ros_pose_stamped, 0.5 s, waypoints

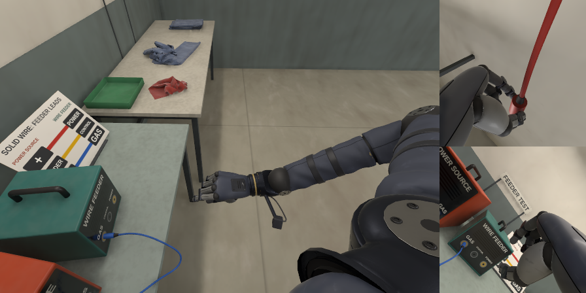R 402 -161 266, 50 55 -67, 10 73 68, 22, tips 15 21 124, 15 73 126, 6 43 74, -10 40 66, -21 39 59. L 172 661 1159, -2 68 73, -100 -2 0, 10, tips 18 -30 124, 18 -64 125, 7 -45 63, -10 -43 56, -22 -41 51. Base. Head -31 46. Camera 119 -42 793, 60 -36 -72, -52 -85 0
right_pose: {position: {x: 0.4015, y: -0.1605, z: 0.2661}, orientation: {x: 0.139, y: 0.902, z: 0.340, w: 0.224}}
right_gripper: {position: 0.0223}
right_thumb: {thumb_x: 0.0152, thumb_y: 0.0209, thumb_z: 0.1242}
right_index: {index_x: 0.0154, index_y: 0.0730, index_z: 0.1256}
right_middle: {middle_x: 0.0062, middle_y: 0.0433, middle_z: 0.0738}
right_ring: {ring_x: -0.0099, ring_y: 0.0403, ring_z: 0.0662}
right_little: {little_x: -0.0210, little_y: 0.0393, little_z: 0.0592}
left_pose: {position: {x: 0.1722, y: 0.6605, z: 1.1594}, orientation: {x: -0.261, y: 0.254, z: 0.667, w: 0.650}}
left_gripper: {position: 0.0096}
left_thumb: {thumb_x: 0.0178, thumb_y: -0.0296, thumb_z: 0.1239}
left_index: {index_x: 0.0180, index_y: -0.0637, index_z: 0.1252}
left_middle: {middle_x: 0.0068, middle_y: -0.0448, middle_z: 0.0629}
left_ring: {ring_x: -0.0101, ring_y: -0.0433, ring_z: 0.0557}
left_little: {little_x: -0.0218, little_y: -0.0413, little_z: 0.0510}
base: {forward: 0.0000, left: 0.0000, turn_left: 0.000}
head: {pan: -0.549, tilt: 0.798}

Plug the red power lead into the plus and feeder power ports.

right_pose: {position: {x: 0.4017, y: -0.1607, z: 0.2662}, orientation: {x: 0.140, y: 0.902, z: 0.340, w: 0.224}}
right_gripper: {position: 0.0225}
right_thumb: {thumb_x: 0.0153, thumb_y: 0.0214, thumb_z: 0.1244}
right_index: {index_x: 0.0154, index_y: 0.0728, index_z: 0.1257}
right_middle: {middle_x: 0.0062, middle_y: 0.0436, middle_z: 0.0734}
right_ring: {ring_x: -0.0099, ring_y: 0.0404, ring_z: 0.0660}
right_little: {little_x: -0.0208, little_y: 0.0392, little_z: 0.0592}
left_pose: {position: {x: 0.1728, y: 0.6606, z: 1.1599}, orientation: {x: -0.261, y: 0.254, z: 0.667, w: 0.650}}
left_gripper: {position: 0.0000}
left_thumb: {thumb_x: 0.0196, thumb_y: -0.0576, thumb_z: 0.1129}
left_index: {index_x: 0.0201, index_y: -0.0364, index_z: 0.1132}
left_middle: {middle_x: 0.0068, middle_y: -0.0443, middle_z: 0.0629}
left_ring: {ring_x: -0.0102, ring_y: -0.0436, ring_z: 0.0554}
left_little: {little_x: -0.0214, little_y: -0.0413, little_z: 0.0510}
base: {forward: -0.0001, left: 0.0000, turn_left: 0.000}
